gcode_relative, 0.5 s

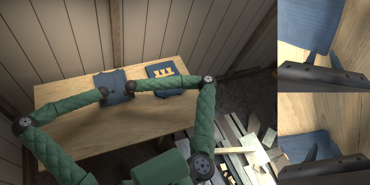R 768 -111 71, 22 -1 -98, -97 5 -22, 42. L 780 88 72, 22 -1 -98, -97 5 -22, 42. Base. Camera 11 166 1430, 48 -23 -85, -35 -94 5

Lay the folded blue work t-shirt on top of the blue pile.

T1 G91 G1 X-10.4 Y-0.4 Z-11.2 A0.3 B0.5 C0.0 S42.4
T2 G91 G1 X-10.2 Y0.4 Z-11.3 A-0.1 B0.6 C0.0 S41.8
